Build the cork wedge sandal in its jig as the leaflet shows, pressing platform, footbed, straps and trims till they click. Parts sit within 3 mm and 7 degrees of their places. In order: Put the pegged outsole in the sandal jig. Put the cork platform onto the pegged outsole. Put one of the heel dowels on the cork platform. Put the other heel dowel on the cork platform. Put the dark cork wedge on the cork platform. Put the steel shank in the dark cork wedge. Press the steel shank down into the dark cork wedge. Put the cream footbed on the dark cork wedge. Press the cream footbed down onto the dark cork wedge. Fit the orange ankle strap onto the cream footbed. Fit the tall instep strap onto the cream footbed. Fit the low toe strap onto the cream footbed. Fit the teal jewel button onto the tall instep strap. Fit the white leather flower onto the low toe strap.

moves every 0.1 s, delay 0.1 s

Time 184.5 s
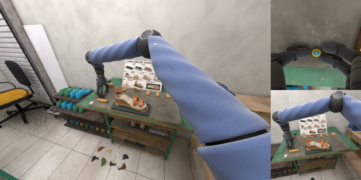C530 R426614428500600500472500404028t500474658i515524660m485524660e516505365 E491530

Ri500496500
Rt500503500i500496500m500495500
Rt500503500i500496500m500495500
Rt500503500i500496500
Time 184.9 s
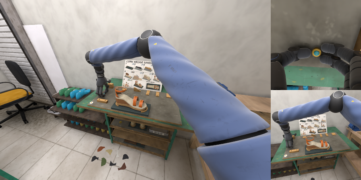C530 R426614428500600500472500404019t500478658i515520659m485518660e516505365 E491530

Rt500504500i500496500m500495500
Rt500504500i500496500m500495500
Rt500499500i500496500m500500501
Ri500496501m500501500
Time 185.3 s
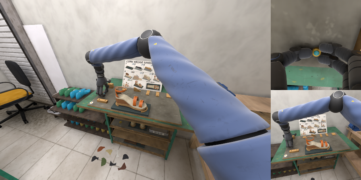C530 R426614428500600501472500404012t500481659i515515660m485515660e517505365 E491530

Rt500500499i500501501m500499500
Rt500503499i500501500m500498500
Rt500505498i500500499m500497499
Rt500504499
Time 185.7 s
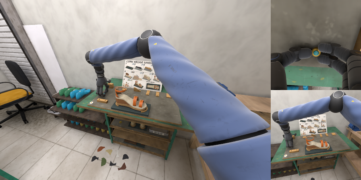C530 R426614428500600500472500404011t500481658i515514659m485514660e517505365 E491530

Ri500498499
Rm500497499
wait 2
R500497499
R500494499
R499491499
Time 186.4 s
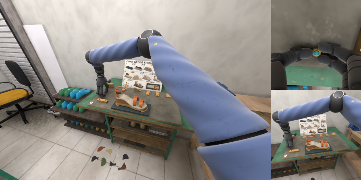C530 R427614428500600500472500404010t500481658i515514659m485514660e517505364 E491530

R499489498
R499488498
R500489499
R499491499
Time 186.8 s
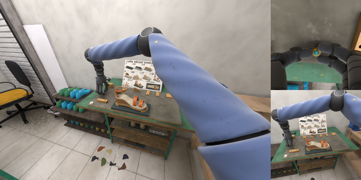C530 R427609428500600501472500404010t500481658i515514659m485514660e517502363 E491530

R499493498
R499495498
hold
hold
